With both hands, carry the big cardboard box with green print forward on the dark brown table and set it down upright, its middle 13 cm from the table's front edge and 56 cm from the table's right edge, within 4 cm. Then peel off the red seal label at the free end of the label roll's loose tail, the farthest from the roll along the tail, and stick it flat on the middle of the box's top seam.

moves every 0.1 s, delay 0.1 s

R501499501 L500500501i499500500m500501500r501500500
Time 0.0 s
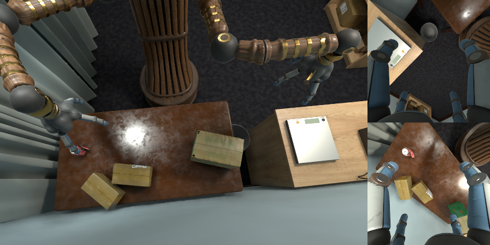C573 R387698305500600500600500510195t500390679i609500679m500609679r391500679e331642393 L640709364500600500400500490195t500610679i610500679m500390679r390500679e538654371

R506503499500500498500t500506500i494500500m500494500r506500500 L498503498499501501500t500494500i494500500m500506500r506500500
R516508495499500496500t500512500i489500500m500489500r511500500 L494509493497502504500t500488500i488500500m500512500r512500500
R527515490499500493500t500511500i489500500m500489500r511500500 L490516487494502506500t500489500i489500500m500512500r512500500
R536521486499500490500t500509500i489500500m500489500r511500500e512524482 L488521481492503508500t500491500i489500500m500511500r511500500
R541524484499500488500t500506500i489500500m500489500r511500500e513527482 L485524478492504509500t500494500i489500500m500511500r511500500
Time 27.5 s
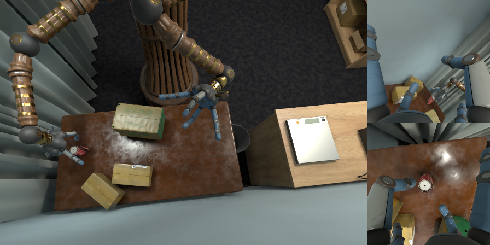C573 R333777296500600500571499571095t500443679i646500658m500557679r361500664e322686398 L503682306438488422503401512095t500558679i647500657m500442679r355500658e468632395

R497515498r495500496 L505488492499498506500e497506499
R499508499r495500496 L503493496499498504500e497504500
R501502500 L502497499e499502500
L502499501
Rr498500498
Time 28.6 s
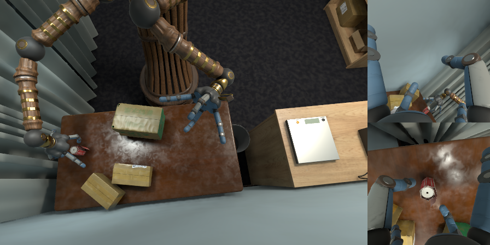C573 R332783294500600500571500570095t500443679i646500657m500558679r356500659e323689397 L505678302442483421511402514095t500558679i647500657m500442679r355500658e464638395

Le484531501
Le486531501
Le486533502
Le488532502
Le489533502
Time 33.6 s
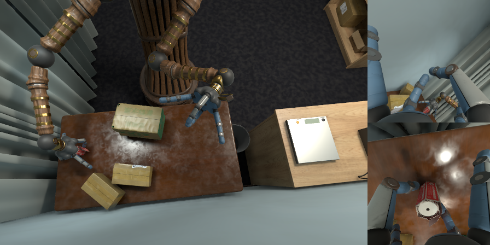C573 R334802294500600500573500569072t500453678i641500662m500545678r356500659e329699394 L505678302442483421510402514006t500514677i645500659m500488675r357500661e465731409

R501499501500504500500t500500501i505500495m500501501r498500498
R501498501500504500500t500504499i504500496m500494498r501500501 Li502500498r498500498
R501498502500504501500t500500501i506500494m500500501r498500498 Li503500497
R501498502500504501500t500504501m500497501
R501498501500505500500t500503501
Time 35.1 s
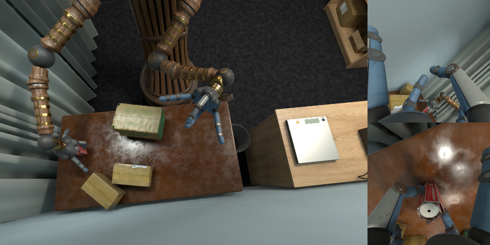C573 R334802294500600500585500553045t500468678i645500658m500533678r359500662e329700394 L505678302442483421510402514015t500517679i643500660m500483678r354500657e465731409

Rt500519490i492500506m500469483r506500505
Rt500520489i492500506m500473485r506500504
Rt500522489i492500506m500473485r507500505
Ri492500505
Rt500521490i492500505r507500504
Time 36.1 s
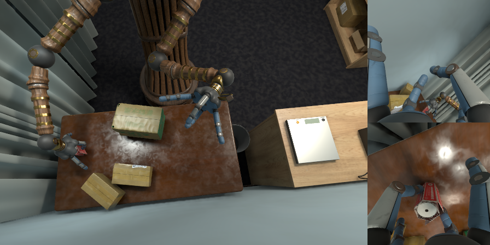C573 R334802293500600500585500553042t500468678i619500675m500530677r378500674e329700394 L505678302442483421510402514015t500518679i643500660m500483678r354500657e465731409

Ri496500502r505500502
R501492502r505500502 L499499504500502500500
R501480502e499490496 L494499508500506500500
R502466501500501499500e496482498 L489499512500511500500
R505454500500502496500e496480498 L485499516500515500500e512504493
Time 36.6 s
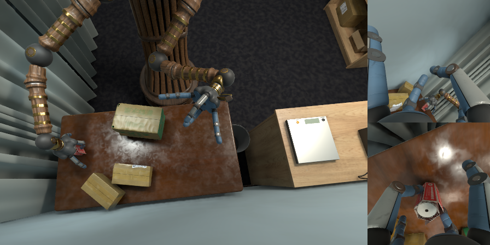C573 R334794294501600500585500552042t500468678i616500677m500530677r384500677e326695395 L501678305435483426511401513015t500517679i643500660m500483678r354500657e466731408

R507448499501504493500e496481499 L483499517500517500500e519511495
R509446499501506489500e498484498 L482500518500518500500e522515496
R510447499501507488500e498486498 L481500518500518501500e522515497
R511447500501507489500e499485498 L480500519500518501500e520514497
R517450502502506489500e499486499 L481499518499518500500e520512497
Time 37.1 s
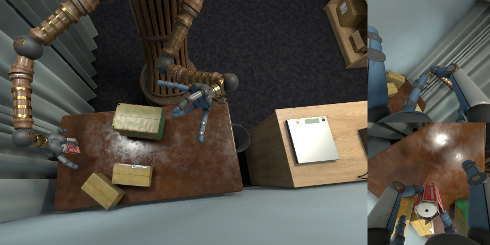C573 R339766292518598500589484543042t500468678i615500677m500530677r384500677e322685397 L490678315415483450515401508015t500517679i643500660m500483678r354500657e476738406

R524453506501505489500e498489501 L482499518499518500500e520510497
R527463509501506489500e496496504 L481500518500518500500e518508497
R524475510501508487500e496505506 L480500519500518500500e516508498
R522484510502509484500e496513507 L480500517500518501500e516506497
R523488511502509483500e495517510 L481501515500518501500e516505496
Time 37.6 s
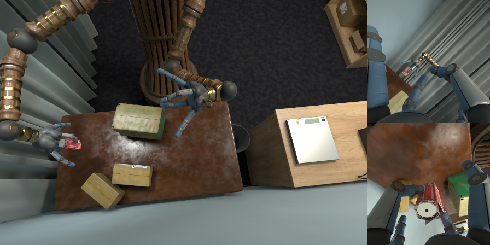C573 R353749296539592498588463530042t500468678i615500677m500530677r384500677e318683403 L478678325404483480517401503015t500517679i643500660m500483678r354500657e485743405

R528489513501509483500e493520513 L483502512500517500500e515502494
R533487515501509484500e492522516 L484502509499517500500e515499492
R537486517501509484500e493524517 L484504505499517499500e520499491
R538486517501509483500e494526518 L483507499499515496500e526499489
R538486517502509483500e495527519 L482511492498512492500e531496485
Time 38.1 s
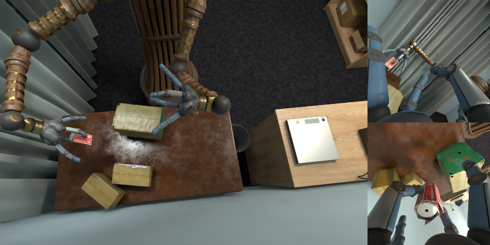C573 R371742303564576490577438515042t500468678i615500677m500530677r384500677e312694414 L468680329402486511514401499015t500517679i643500660m500483678r354500657e495743401

R538486517502509483500e496529520 L482515484497509488500e535490480
R538486517501509483500e498530521 L484518477496508486500e537483476
R538486518501509483500e500532521 L485520471496508486500e537474473
R538486518501509483500e502533521 L486521468496508486500e534465471
R538487517501509484500e504534521 L486522467495507485500e530458470
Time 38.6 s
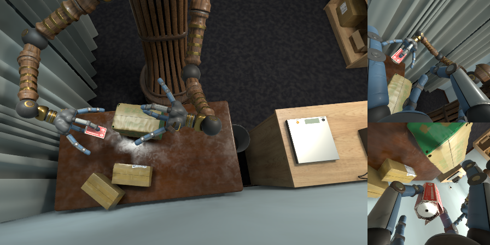C573 R392734311581555479556417501042t500468678i615500677m500530677r384500677e310709427 L458692317405510530491401505015t500517679i643500660m500483678r354500657e514732388

R538487517501509484500e506535520 L487520470495507485500e524452471
R539487518501509483500e508535521 L487517475495507485500e517447472
R539486518501509483500e510535521 L485515479495506486500e510447477
R539486518501509483500e513535520 L481517482496504489500e504450482
R536487517501508485500e514533517 L477517490497502493500e497468490
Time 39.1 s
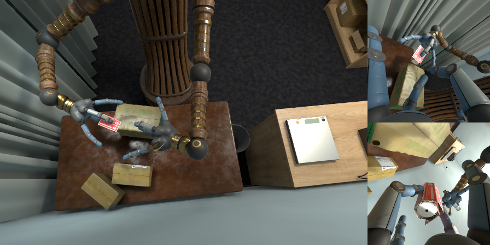C573 R413726319589529464528404492042t500468678i615500677m500530677r384500677e314727440 L450704303416534542469406515015t500517679i643500660m500483678r354500657e521706375

R532489515501507487500e513528514 L474515502
R526491512500506489500e511522511 L474511509
R519493509500504492500 L479507510
R512495506500502495500 L488503508
hold
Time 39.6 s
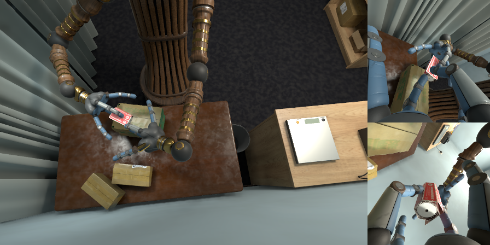C573 R425721324589514456510401489042t500468678i615500677m500530677r384500677e318737446 L438710306417537542466407516015t500517679i643500660m500483678r354500657e517709376

L500499502
hold
R501499502
L501498502
hold
R501500502 L501498503
L501498503
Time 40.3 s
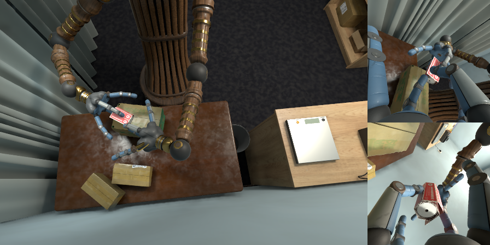C573 R425721324589514456510401489042t500468678i615500677m500530677r384500677e318737446 L438710306417537541466407516015t500517679i643500660m500483678r354500657e517710376

hold
hold
hold
L494500504500499499500
L487501506501499499500
L487501508501499499500
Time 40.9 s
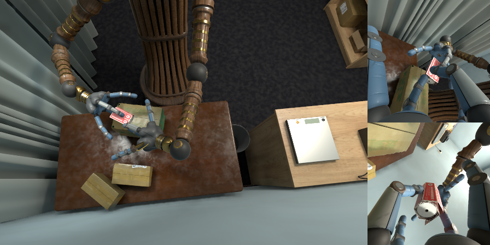C573 R426722324589514456510401489042t500468678i615500677m500530677r384500677e318737446 L436710306417538541465408516015t500517679i643500660m500483678r354500657e516711377

L491501508
L495502506
R502499501 L497503504
L499503503
L500503502
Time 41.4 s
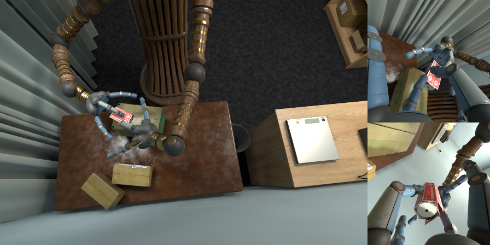C573 R426722324589514456510401489042t500468678i615500677m500530677r384500677e319737446 L431712309417538540465408515015t500517679i643500660m500483678r354500657e514714378

L501503502
L501503502
L501502502
L501502502
L501502503
